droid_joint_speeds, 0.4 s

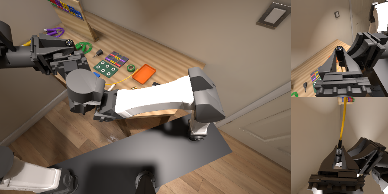R joints 69 15 95 -47 157 -17, 383 82 402, 99 -1 17, -1 99 12, 17. L joints 8 10 68 75 17 107, 377 79 458, -1 -97 -26, -98 5 -17, 22. Camera 16 -23 689, 46 -17 -87, -35 -94 0

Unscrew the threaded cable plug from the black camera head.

[0.00, 0.00, 0.00, 0.00, 0.00, 0.00, 0.82, 0.00, 0.00, 0.00, 0.00, 0.00, 0.00, 0.84]
